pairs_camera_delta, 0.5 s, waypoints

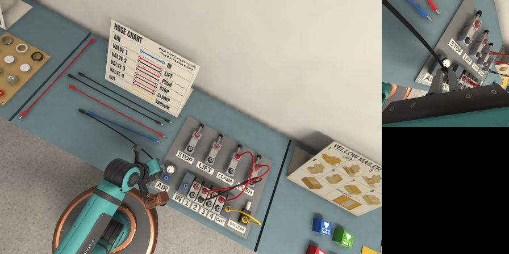R -128 171 816, 37 11 92, 84 -47 -28, 14. Base. Camera 961, 17 -30 -94

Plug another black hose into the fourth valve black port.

position x=+55 y=+64 z=-43 rotation rx=+27.9 ry=-5.9 rz=+24.4 grip=-14 | base forward=+0 left=+0 turn_left=+0.0
